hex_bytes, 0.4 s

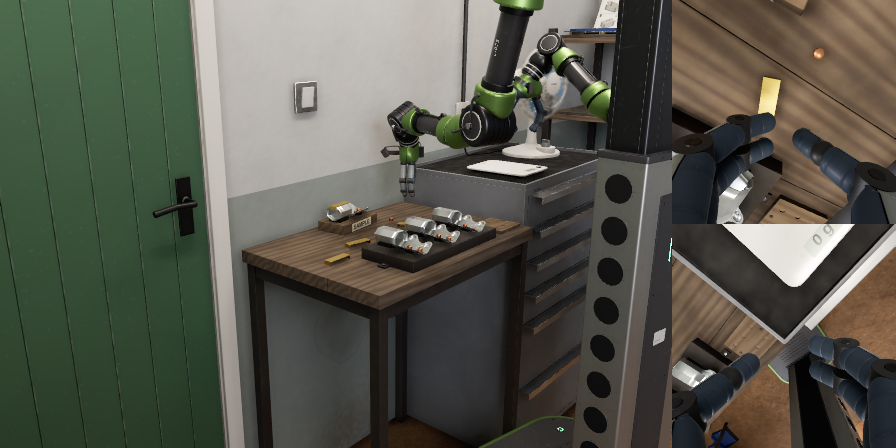R 559 273 1945, 0 100 0, 100 0 4, 39, tips 0 -29 145, 12 28 146, -12 28 146. L 211 448 1892, 1 100 0, 30 0 95, 14, tips 0 16 145, 12 -15 146, -12 -15 146. Base. Camera 558, -1 28 96, 100 2 0

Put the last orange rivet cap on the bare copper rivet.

800800800800800800B098008008008008008008008008009ED952A6D8078066B5DDE800800800800800800800800800800800800
